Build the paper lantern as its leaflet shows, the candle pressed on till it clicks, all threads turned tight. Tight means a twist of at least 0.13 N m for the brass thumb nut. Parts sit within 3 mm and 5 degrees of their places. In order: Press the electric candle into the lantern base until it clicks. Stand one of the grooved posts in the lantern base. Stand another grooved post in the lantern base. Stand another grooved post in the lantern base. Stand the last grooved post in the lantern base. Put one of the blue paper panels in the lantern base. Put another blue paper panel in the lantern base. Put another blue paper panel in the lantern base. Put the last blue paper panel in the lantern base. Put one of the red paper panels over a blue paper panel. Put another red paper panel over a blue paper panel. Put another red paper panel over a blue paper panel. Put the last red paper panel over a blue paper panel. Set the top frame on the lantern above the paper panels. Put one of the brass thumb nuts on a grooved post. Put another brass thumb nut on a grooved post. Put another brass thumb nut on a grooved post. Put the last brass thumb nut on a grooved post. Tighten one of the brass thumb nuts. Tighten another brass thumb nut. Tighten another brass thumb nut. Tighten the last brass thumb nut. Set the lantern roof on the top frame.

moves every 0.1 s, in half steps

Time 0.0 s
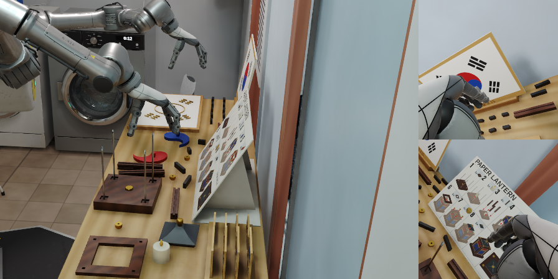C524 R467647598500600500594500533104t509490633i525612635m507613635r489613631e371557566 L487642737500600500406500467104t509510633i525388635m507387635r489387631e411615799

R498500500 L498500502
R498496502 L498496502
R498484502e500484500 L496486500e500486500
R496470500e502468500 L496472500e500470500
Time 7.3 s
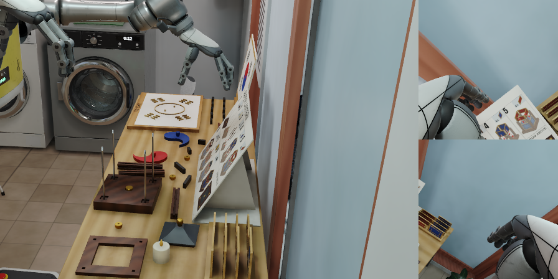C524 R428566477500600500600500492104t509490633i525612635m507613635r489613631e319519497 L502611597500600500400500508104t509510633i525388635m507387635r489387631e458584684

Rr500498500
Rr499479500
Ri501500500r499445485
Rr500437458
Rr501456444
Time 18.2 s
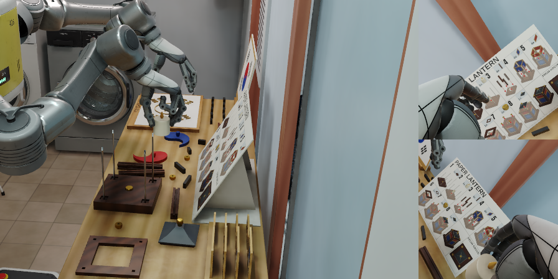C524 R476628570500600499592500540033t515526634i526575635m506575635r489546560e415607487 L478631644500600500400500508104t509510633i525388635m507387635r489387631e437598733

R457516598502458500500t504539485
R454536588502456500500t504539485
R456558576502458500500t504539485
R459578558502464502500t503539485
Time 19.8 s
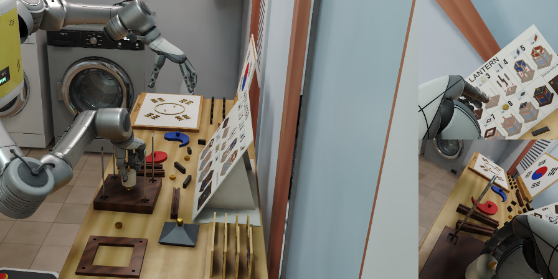C524 R450686606499600500534500594033t515526634i526575635m506575635r489546560e409641501 L478631644500600500400500508104t509510633i525388635m507387635r489387631e437598733

Rt503539485
R500502500t503539485
R500510500502500498500t503539485
R498520500504500496500t503539485
R498520500t503539485
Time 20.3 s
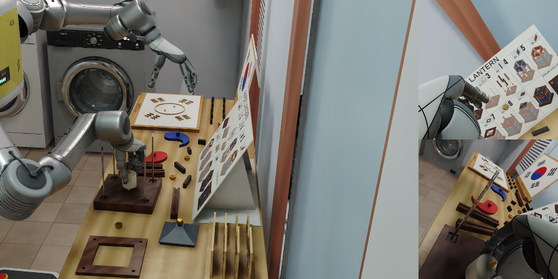C524 R450688606501600501534498594033t515526634i526575635m506575635r489546560e407643501 L478631644500600500400500508104t509510633i525388635m507387635r489387631e437598733

R498518500t503539485
R500516500t503539485
R498514500t503539485
R498514500t503540485
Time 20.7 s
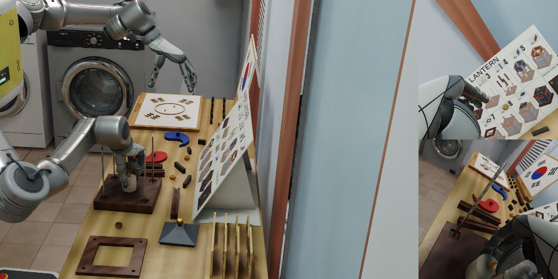C524 R450691606501600502534498594033t515526634i526574635m506575635r489546560e406644501 L477631644500600500400500508104t509510633i525388635m507387635r489387631e437598733

R500520500t503540485
R500524500t503540485
R500524500t505540484m500481492
R500518500t505540484
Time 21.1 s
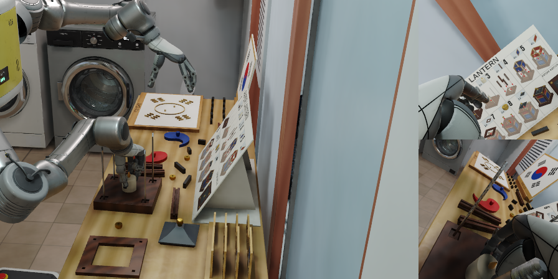C524 R450691606502600502534498594033t514525634i526574635m507574635r489546560e406645501 L477630644500600500400500508104t509510633i525388635m507387635r489387631e437598733

R500512500t505540484
R500506500t505541484
R500500500t505541484i497481494
R500500500t505540484
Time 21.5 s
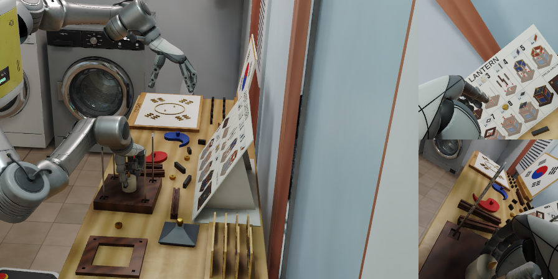C524 R450691606501600501534498594033t514525634i526574635m507574635r489546560e406644501 L477631644500600500400500508104t509510633i525388635m507387635r489387631e437598733

Rt505540484
Rt505540484
R500500500t505540484
Rt504540484
Rt504540484 Li499500500m500507500r500502500
Rt504540484 Li496500500m499528494r499521500
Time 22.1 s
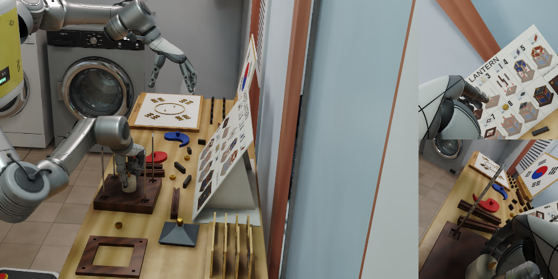C524 R450691606501600501534498594033t514525634i526574635m507574635r489546560e406644501 L477631644500600500400500508104t509510633i525388635m507389635r489387631e437598733

Rt504540484 Li493500500m499554474r499555485
Rt504540484 Li493500500m500555451r500563458
Rt504540484 Lm501533458r501544444
Rt504540484 Lm501511477r502515457
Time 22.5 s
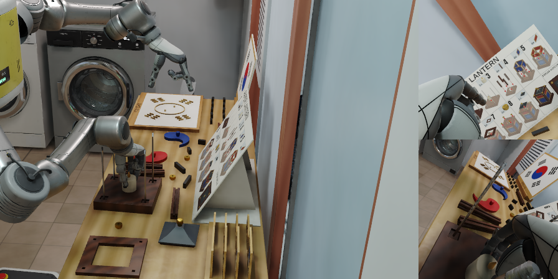C524 R450691606501600501534498594033t514525634i526574635m507574635r489546560e406644501 L477631644500600500400500508074t509510633i517388634m506452588r488457583e437598733

Rt504540484 Lm501502492r501502481
Rt504540484 Lm500501494r501500494
Rt504540484 Lm500500495r500500498
Rt504540484
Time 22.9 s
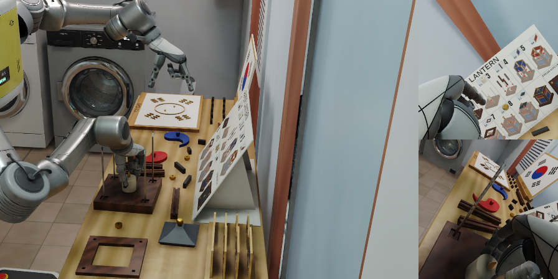C524 R450691606501600501534498594033t514525634i526574635m507574635r489546560e406644501 L477631644500600500400500508074t509510633i517388634m507453581r489457571e437598733

Rt503531490i498485496m499485495 L498502502t501496501i500507502
Rt501511498i499495499m500495499 L505508516t501493501i500510502
Rt500499500i500501500m501500500 L514514535t502490501i500512501
Rm500500499 L525524563t502490500i500511500
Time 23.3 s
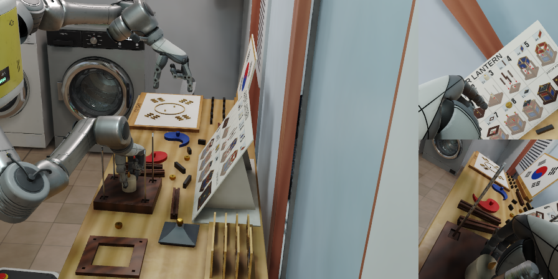C524 R450691606501600502534498594036t514523634i526576635m507576635r489546560e406644501 L480633649500600500400500509059t510501634i517400636m507453580r489457571e434598736

R498498500i500501500m500501500 L534532582500498500500t502491500i500509500e445496561
R498484500t500500499m500501500 L538536590t501491500i499509500e441492561
R498466498t500498500i500503500m500503500 L540536590t502490500i500510500
R502442496t499495500i500506500m500506500r500499503 L541536592500498498500t502490500i500510500
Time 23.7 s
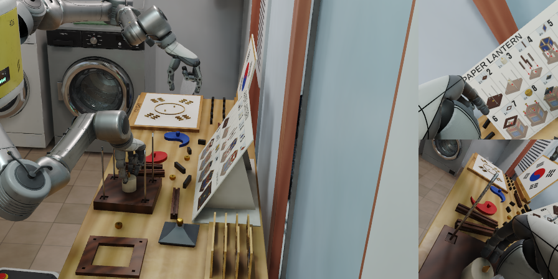C524 R450687605501600502534498594039t514522633i526577635m507577635r489546560e407643500 L488639667499600500400499508043t512491634i516410636m507453580r489457571e422597748

R504420492t499496501m500505500r500498506 L539536594t502491500i500510500
R511410483t500498500i500502500m500502500r500497507 L539538592500498498500t502491500i500510500
R519406475t500501500r500498507 L538542590t502492500i500506500
R523404471r500499505 L538546588500498500500t501492500i500506500
